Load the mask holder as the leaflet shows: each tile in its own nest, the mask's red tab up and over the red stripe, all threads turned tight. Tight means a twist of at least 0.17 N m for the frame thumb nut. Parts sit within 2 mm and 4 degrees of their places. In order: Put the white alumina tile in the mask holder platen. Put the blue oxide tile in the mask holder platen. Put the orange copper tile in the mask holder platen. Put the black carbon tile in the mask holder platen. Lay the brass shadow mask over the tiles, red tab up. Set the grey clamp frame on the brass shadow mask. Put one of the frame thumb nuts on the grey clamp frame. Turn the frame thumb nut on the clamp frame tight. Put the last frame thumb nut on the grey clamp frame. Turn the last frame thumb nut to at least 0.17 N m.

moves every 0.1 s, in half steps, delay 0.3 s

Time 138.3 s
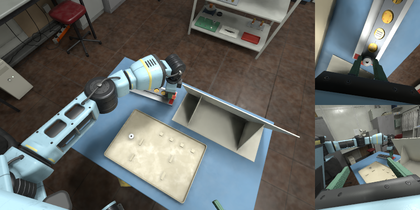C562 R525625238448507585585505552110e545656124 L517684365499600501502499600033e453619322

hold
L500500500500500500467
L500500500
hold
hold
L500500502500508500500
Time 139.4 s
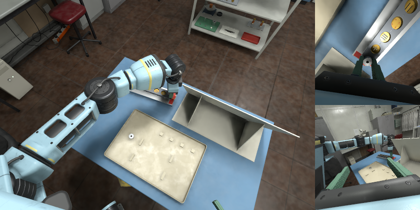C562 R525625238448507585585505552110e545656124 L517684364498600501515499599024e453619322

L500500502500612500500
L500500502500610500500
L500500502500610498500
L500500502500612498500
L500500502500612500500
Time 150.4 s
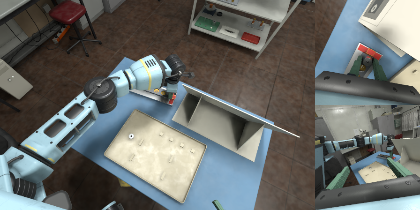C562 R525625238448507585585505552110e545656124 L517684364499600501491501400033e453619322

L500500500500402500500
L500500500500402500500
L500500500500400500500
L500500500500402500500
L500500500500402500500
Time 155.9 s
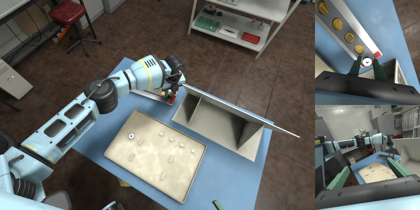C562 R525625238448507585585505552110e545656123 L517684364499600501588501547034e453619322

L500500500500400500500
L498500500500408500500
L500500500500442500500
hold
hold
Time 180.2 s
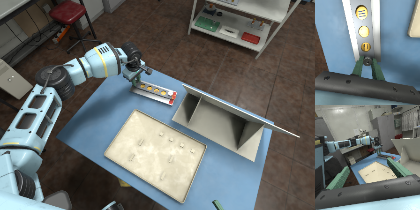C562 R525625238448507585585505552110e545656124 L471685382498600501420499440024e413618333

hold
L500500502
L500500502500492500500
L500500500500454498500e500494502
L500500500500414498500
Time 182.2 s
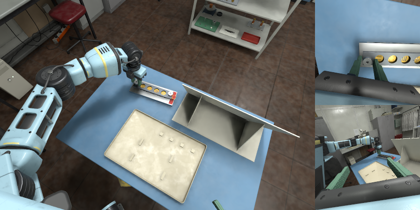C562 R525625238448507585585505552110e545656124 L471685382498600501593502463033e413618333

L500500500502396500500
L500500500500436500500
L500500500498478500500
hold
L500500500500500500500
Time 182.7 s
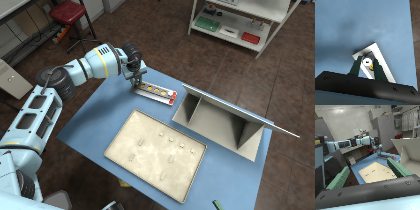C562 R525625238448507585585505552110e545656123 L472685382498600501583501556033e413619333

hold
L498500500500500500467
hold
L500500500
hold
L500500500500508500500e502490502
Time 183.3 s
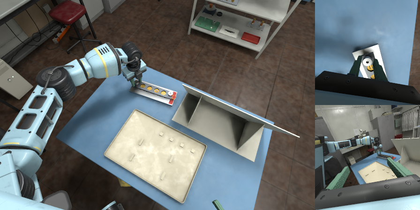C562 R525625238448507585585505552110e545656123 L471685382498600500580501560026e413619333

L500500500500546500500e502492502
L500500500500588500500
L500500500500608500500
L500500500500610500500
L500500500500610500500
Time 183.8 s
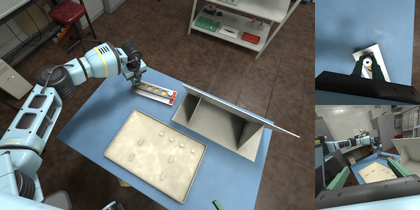C562 R525625238448507585585505552110e545656123 L471685382498600500592501539024e413618333

L500500500500610500500
L500500500500610500500
L500500500500610500500
L500500500500608500500
L500500500500610500500e502492502
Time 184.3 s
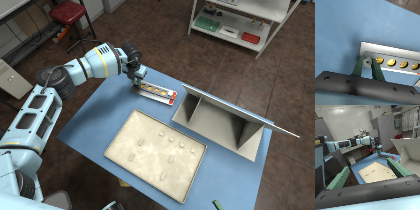C562 R525625238448507585585505552110e545656124 L472685382498600501580502441024e413618333

L500500500500610500500
L500500500500612500500
L500500500500610502500
L500500500500610502500
L500500500500610500500
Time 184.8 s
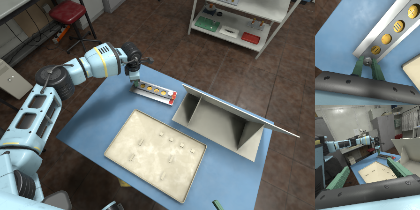C562 R525625238448507585585505552110e545656124 L471685382499600501490501401024e413617333

L500500500500610500500
L500500500500608500500
L500500500500602500510
L500500500500564500509
hold
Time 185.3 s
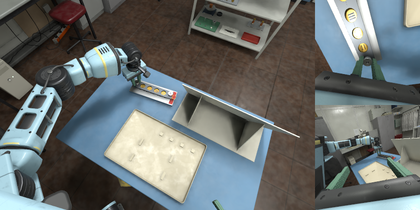C562 R525625238448507585585505552110e545656124 L471685382498600501409499458024e413618333

hold
L500500500500492500500
L500500500500454500500
L500500500500412500500e504494502
L500500500500394500500
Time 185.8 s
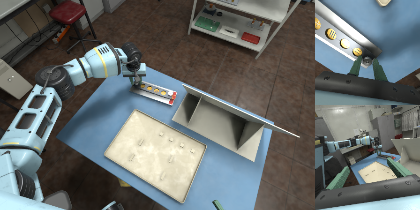C562 R525625238448507585585505552110e545656124 L472685382499600501400499495033e413618333

L500498500500390500500
L500500500500390500500
L500500500500390500500
L500500498500390498500
L500500500500388498500
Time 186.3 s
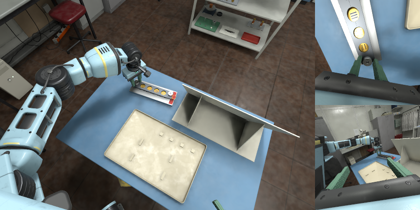C562 R525625238448507585585505552110e545656124 L471685382498600501438499422033e413617333

L500500500500390500500
L502500500500392500500
L502500500500390500500e502494500
L500500500500390500500
L500498500502390500500
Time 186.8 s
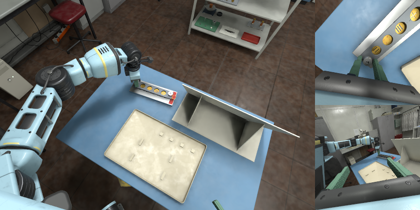C562 R525625238448507585585505552110e545656124 L471685381498600500536501407033e413618333

L498500500500390500500
L500500500500390500500
L500502500500390500500
L500500500500390500500
L500500500500398500500
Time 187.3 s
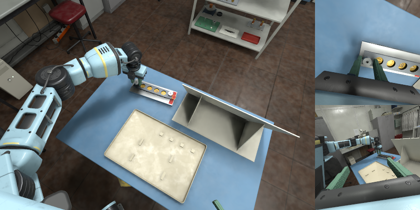C562 R525625238448507585585505552110e545656123 L471685382499600501599502484033e413618333

L500500500500438500500
L500500500500478500500
hold
hold
L500500500500500500467
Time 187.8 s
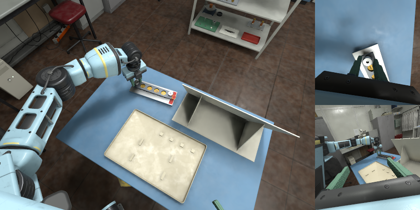C562 R525625238448507585585505552110e545656123 L472685381498600501581501559033e413618333

hold
hold
hold
L500500500500508500500
L500500500500546500500
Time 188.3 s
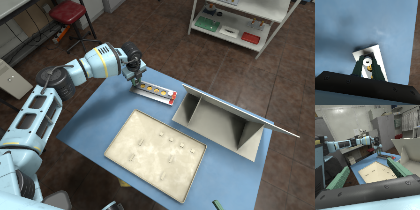C562 R525625238448507585585505552110e545656123 L472685382498600501580501560024e413618333

L500500500500588500500
L500500500500606500500e498492500
L500500500500610500500
L500500500500610500500
L500500500500610500500
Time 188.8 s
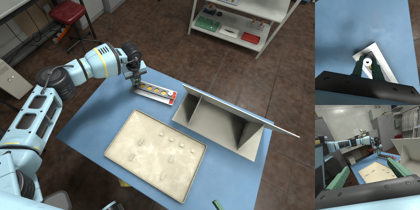C562 R525625238448507585585505552110e545656123 L472685382498600501598501520024e413618333

L500500500500610500500
L500500500500610500500
L500500500500610502500
L500500500500610502500
L502500500500610500500
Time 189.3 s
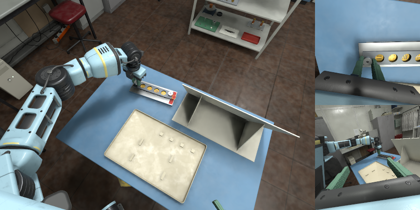C562 R525625238448507585585505552110e545656124 L471685382499600501567501425024e413618333

L502500500500610500500
L502500500500612500500e500492500
L500500500500612500500
L500500498500610500500
L500500498500610500500
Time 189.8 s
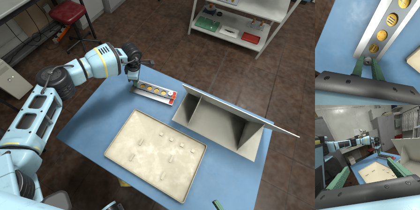C562 R524625238448507585585505552110e545656124 L471685382498600501470500405024e413617333

L500500498498610500500
L500500498498604500510
L500500498500564500500
L500500500500522502500
hold
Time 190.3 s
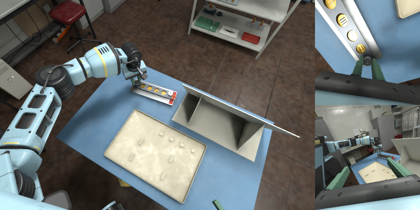C562 R525625238448507585585505552110e545656123 L471685382499600501403499477024e413617333

L500500500500492500500
L500500500500454500500
L500500500500412500500
L500500500500392500500
L500500500500390500500e500496500
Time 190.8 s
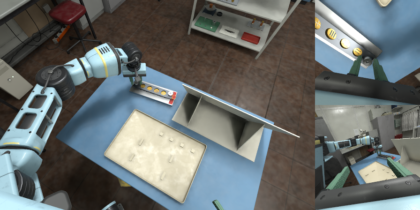C562 R525625238448507585585505552110e545656123 L472685381498600501401498489034e413617333

L500500500500390498500
L500498500502390498500
L500500500500390500500
L500500500500390500500
L500502500500390500500
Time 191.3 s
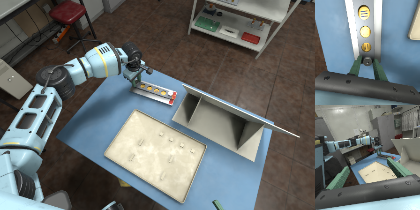C562 R525625238448507585585505552110e545656123 L472685381499600501455500410034e413617333

L500500500500390500500
L500500500500392500500
L500500500500390500500e500494500
L500500500500388500500
L500498500502390500500
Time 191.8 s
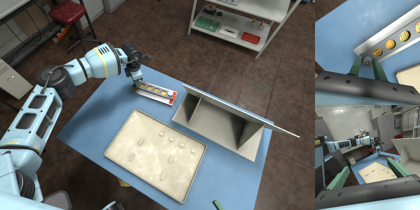C562 R525625238448507585585505552110e545656123 L472685381498600500554501416034e413618333

L500500500500390500500
L500500500500390500500
L500500500500390500500
L500500500500398500500
L500500500500436500500
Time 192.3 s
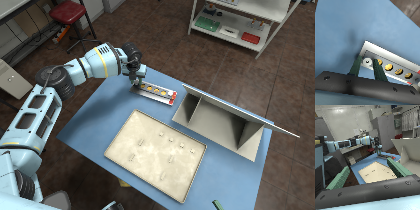C562 R525625238448507585585505552110e545656123 L471685382499600501600501504034e413618333

L500500500500476500500
hold
hold
L500500500500500500466
hold
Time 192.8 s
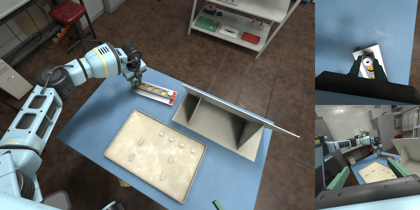C562 R525625238448507585585505552110e545656123 L472685381498600501580501560034e413618333

hold
hold
L500500500500508500500
L500500500500548500500
L500500500500588500500
L500500500500606500500e502496502
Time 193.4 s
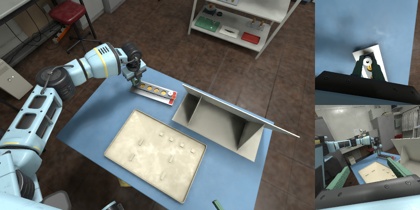C562 R525625238448507585585505552110e545656123 L472685382498600501580501559024e413618333

L500500500500608500500
L500500500500610500500
L500500500500610500500
L500500500500610500500
L500500500500610500500
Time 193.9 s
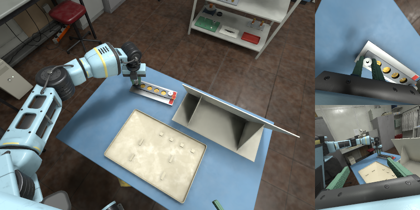C562 R525625238448507585585505552110e545656123 L471685381499600501598502479024e413618333

L500500500500612500500e502492502
L500500500500612502500
L502500500500610502500
L502500500500608500500
L502500500500610500500
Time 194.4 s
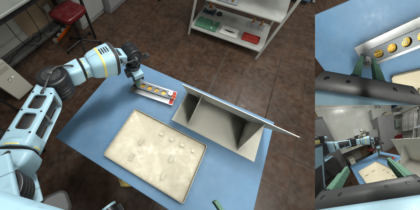C562 R525625238448507585585505552110e545656124 L471685382499600501531501405024e413617333

L500500500500610500500
L500500498500610500500
L500500498498610500500
L502500498498610500500
L502500498500602500510
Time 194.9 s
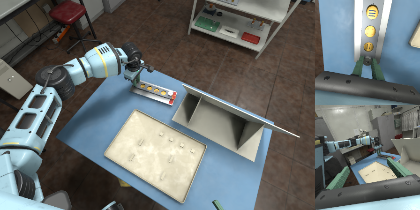C562 R525625238448507585585505552110e545656124 L471685382498600501434500425024e413617333

L500500498500564500500
hold
hold
L500500502500492500500
L500500500500454500500
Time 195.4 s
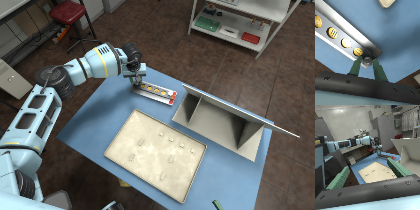C562 R525625238448507585585505552110e545656123 L472685381499600501400499495034e412618333

L500500500500414500500e504494502
L500500500500394500500
L500500500500390500500
L500500500500390500500
L500500500500390500500
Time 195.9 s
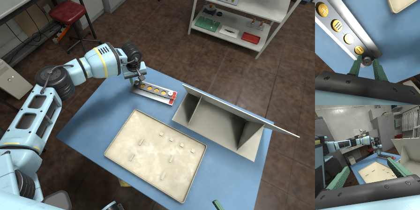C562 R525625238448507585585505552110e545656123 L472685382498600501411499454034e413617333

L500500500500390500500
L500500500500390500500
L500500500500390500500
L500500500502390500500
L500500500502392500500e496492500
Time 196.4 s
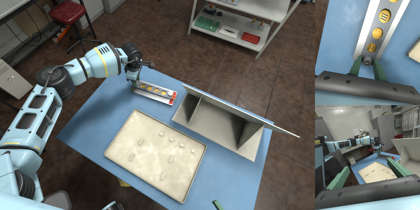C562 R525625238448507585585505552110e545656123 L471685381498600500495500400034e413618333

L500500500500392500500
L500498500500390498500
L500500500500388500500
L500500500500388500500
L500502500500392500500
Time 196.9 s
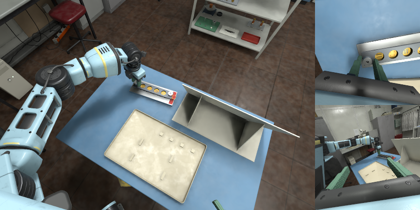C562 R525625238448507585585505552110e545656124 L472685381498600500583502445034e413617333

L500500500500390500500
L500500500500396500500
L502500500500438500500
L500500500500478500500
hold
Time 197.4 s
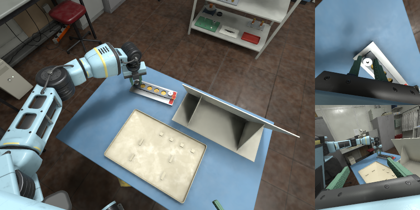C562 R525625238448507585585505552110e545656124 L471685382498600500590501544034e413618333

hold
L500500500500500500466
hold
hold
hold
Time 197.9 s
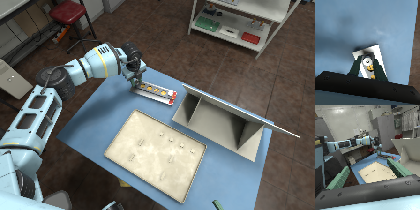C562 R525625238448507585585505552110e545656124 L472685381499600500580501560034e413618333

L500500500500508500500
L500500500500546500500
L500500500500588500500
L500500500500606500500
L500500500500610500500e500492500
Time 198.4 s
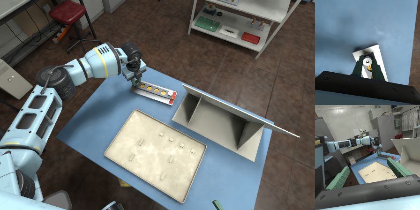C562 R525625238448507585585505552110e545656124 L472685381499600500584501554024e413618333

L500500500500610500500
L500500500500610500500
L500500500500612500500
L500500500500610500500
L500500500500610500500
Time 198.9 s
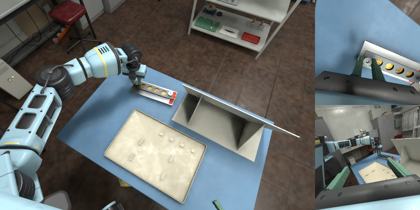C562 R525625238448507585585504552110e545656123 L471685382498600500591502459024e413617333

L502500500500610500500
L502500500500610500500
L502500500500610500500
L502500500500610500500
L500500500500610500500e500492502
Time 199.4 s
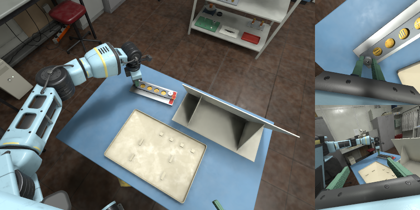C562 R525625238448507585585505552110e545656123 L471685382498600500511501401024e413618333

L500500498500610500500
L500500498500610500500
L502500498500610500500
L500500498500602500510
L500500498500564500509
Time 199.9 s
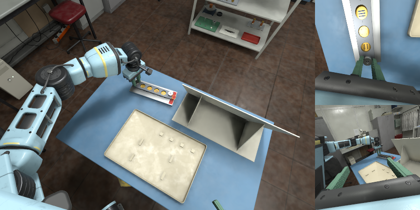C562 R525625238448507585585505552110e545656124 L471685382498600501420499440024e413617333

hold
L500500502
L500500502498500500500
hold
hold
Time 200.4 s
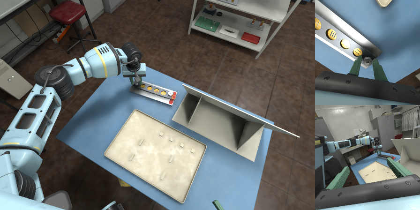C562 R525625238448507585585505552110e545656124 L472685381499600501400499495033e413617333

hold
L500500500502458502500
L500500500502414502500
L500500498500398500500
L500500500500396498500
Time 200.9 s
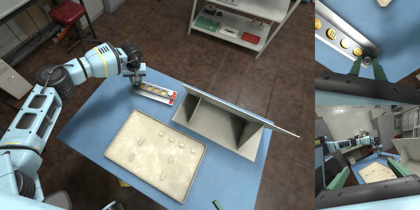C562 R525625238448507585585505552110e545656124 L472685382498600501401498483033e413617333

L498500500500396498500
L500500500500396500500e502494500
L500500500500398500500
L502500500500398500500
L498502500500396500500
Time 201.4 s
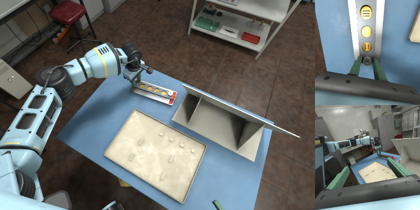C562 R525625238448507585585504552110e545656124 L471685381498600501458500409033e413617333

L500500500500398500500
L500500500500398500500
L500500500502398500500
L500500500502398500500
L500498500500398500500
